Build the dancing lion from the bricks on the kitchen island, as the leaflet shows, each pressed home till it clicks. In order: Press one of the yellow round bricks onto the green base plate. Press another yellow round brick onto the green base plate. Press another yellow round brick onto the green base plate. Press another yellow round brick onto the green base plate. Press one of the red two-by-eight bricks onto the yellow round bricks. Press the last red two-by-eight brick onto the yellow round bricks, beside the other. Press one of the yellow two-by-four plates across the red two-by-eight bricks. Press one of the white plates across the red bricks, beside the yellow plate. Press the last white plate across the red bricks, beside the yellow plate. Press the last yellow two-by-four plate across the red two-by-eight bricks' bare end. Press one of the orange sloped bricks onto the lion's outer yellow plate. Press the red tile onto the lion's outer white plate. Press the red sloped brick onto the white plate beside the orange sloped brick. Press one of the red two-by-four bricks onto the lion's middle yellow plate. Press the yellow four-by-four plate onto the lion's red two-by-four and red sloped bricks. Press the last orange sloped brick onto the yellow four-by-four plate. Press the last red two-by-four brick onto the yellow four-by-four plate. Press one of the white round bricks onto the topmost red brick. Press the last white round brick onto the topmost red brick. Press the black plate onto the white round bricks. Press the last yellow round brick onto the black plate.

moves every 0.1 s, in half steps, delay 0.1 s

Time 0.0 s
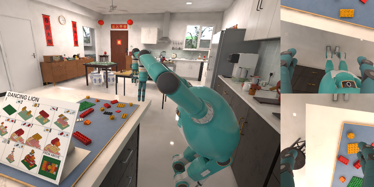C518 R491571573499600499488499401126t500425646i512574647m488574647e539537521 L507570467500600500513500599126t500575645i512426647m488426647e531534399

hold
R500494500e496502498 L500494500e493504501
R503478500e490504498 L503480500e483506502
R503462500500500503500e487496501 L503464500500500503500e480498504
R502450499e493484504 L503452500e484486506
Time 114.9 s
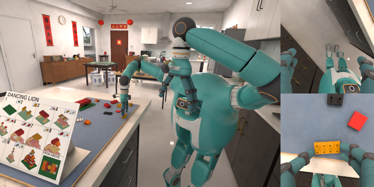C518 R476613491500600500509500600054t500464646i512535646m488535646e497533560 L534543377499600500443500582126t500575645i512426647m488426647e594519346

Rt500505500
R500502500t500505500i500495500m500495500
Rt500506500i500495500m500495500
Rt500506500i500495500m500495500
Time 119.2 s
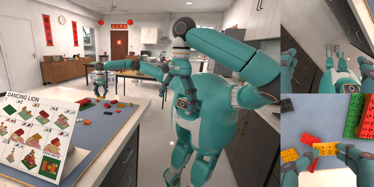C518 R423597538500600500406500535037t500474646i512528647m488528647e495535557 L535543377499600500443500582126t500575645i512426647m488426647e594519346

hold
hold
B507500498
B519501494
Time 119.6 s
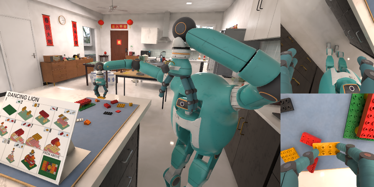C518 R423597538500600500406500535037t500474646i512528647m488528647e495535557 L534543377499600500443500582126t500575645i512426647m488426647e594519346

B532502489
B543502485
B552503482
B559503480
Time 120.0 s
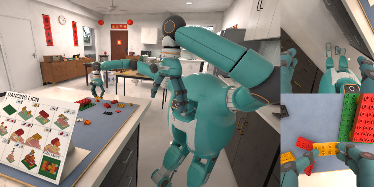C518 R416597535500600500407500537037t500474646i512528647m488528647e488535553 L522543371499600500445500584126t500575645i512426647m488426647e581519339

B562503479
B563503478
B560503479
B555502481
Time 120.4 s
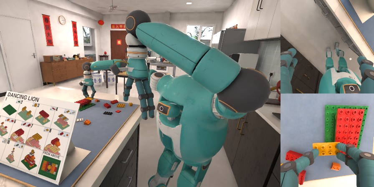C518 R399597530500600500410500543037t500474646i512528647m488528647e472535543 L495543360499600500451500587126t500575645i512426647m488426647e551519324

B547502484
B537502487
B524501492
B511500496
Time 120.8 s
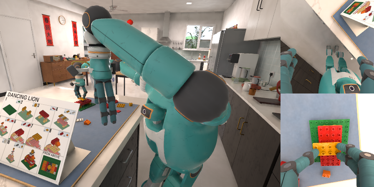C518 R385598527500600500412500548037t500474646i512528647m488528647e460535537 L472543352499600500455500589126t500575645i512426647m488426647e527519314

hold
hold
hold
hold
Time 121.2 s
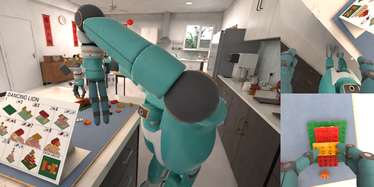C518 R384597528500600500413500548037t500474646i512528647m488528647e458535536 L470543352499600500456500590126t500575645i512426647m488426647e524519313

hold
hold
hold
hold
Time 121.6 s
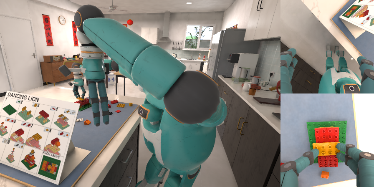C518 R384598527500600500413500548037t500474646i512528647m488528647e458535536 L470543352499600500456500590126t500575645i512426647m488426647e524519313

hold
R498504501498500501500
R498510501
R500516503497500503500
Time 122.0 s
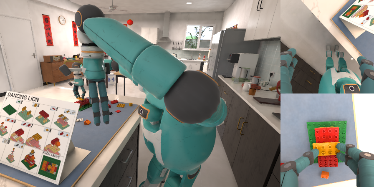C518 R384598527500600500413500548037t500474646i512528647m488528647e458535536 L470543352499600500456500590126t500575645i512426647m488426647e524519313

R498518501
R498514501500500503500
R500510500
R500506500
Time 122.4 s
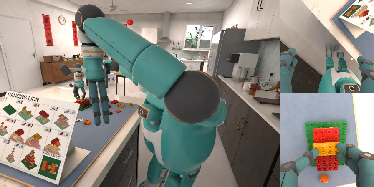C518 R384601528498600499413499548037t500474646i512528647m488528647e458536537 L470543352499600500456500590126t500575645i512426647m488426647e524519313

R500502500
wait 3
Rt500528488i500478493m500479493
R500502500t500532485i500475491m500475491
R500506500498500501500i500474491
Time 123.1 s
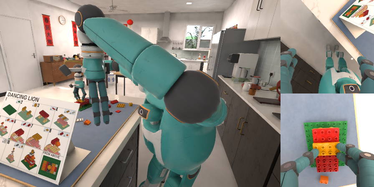C518 R384602528498600499413499548037t500474646i512528647m488528647e459536537 L470543352499600500456500590126t500575645i512426647m488426647e524519313

R502510499t500533485m500474491
R502514499
R500520500
R500528500
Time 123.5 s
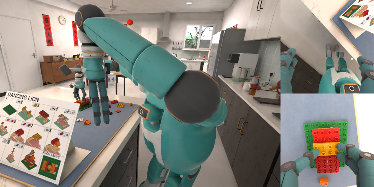C518 R384603528497600498413498549037t500474646i512528647m488528647e459536538 L470543352499600500456500590126t500575645i512426647m488426647e524519313

R500534500500500497500
R500532500
R500534500
R500530500
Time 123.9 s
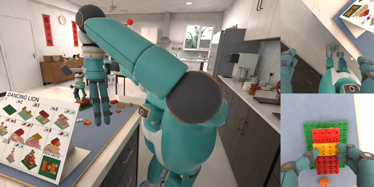C518 R384603528496600498413498549037t500474646i512528647m488528647e459536537 L470543351499600500456500590126t500575645i512426647m488426647e524519313

R500526500
R500518500
R500510500
R500508500
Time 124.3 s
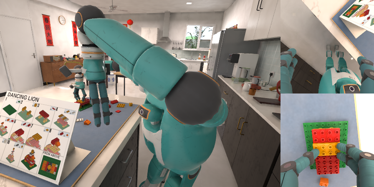C518 R384603528497600498413498549037t500474646i512528647m488528647e459536537 L470543351499600500456500590126t500575645i512426647m488426647e524519313

R500506500
hold
hold
hold
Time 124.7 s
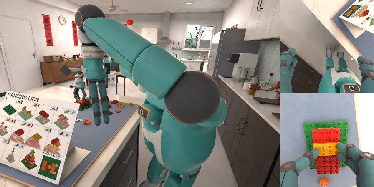C518 R384603528497600498413498549037t500474646i512528647m488528647e459536538 L470543352499600500456500590126t500575645i512426647m488426647e524519313

hold
Rt500529487i500476492m500477492
R500504500t500515494i500487496m500487496
Rt500498499i500500499m500500499
R500502500t500492500i500505500m500505500
R502498499t500491500i500506500m500506500
R502494499t500491501i500507501m500507501
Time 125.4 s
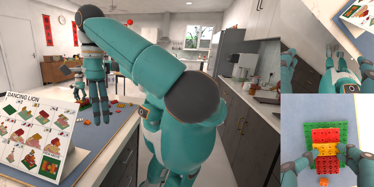C518 R384604528497600498413498549039t500472645i512528646m488528646e459536537 L470543352499600500456500590126t500575645i512426647m488426647e524519313

R499488498500504500500t500497500i500503500m500503500
R499482498500508500500t500498500i500502500m500502500
R500480494500514500500
R499482493500522500500
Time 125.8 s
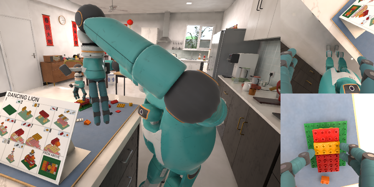C518 R384601528497600498414499551052t500465645i512534647m488534646e459536537 L470543352499600500456500590126t500575645i512426647m488426647e524519313

R499490490500528500500
R501498489502534499500
R501502489502536499500
R501502489500536500500
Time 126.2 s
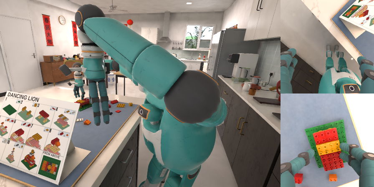C518 R384598526497600499426499568054t500464645i512535647m488535646e459535537 L470543352499600500456500590126t500575645i512426647m488426647e524519313

R501502489500538500500
R499502487500538500500
R499502487500538500500
R501502489501538502500
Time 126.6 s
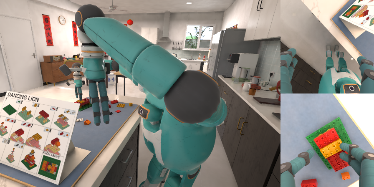C518 R384599523498600499448499586054t500464645i512535647m488535646e458535537 L470543352499600500456500590126t500575645i512426647m488426647e524519313

R501502489501538502500
R501502489500538500500
R501502486500538500500
R499502487500536500500
